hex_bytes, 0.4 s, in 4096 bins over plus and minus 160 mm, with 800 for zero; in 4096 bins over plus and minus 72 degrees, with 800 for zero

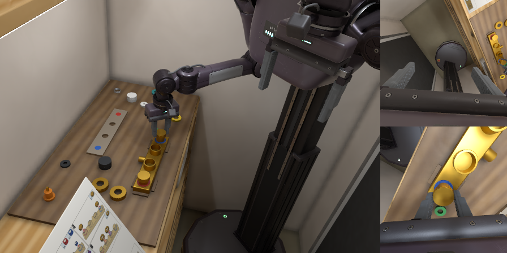R -25 736 911, 0 100 0, -88 0 -47, 38. L 210 277 469, 0 100 0, -70 0 71, 110. Base. Camera 809, 7 61 79, 99 -11 0

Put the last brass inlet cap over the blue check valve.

8008028178017FF8AAC16800800800800800800000800800800
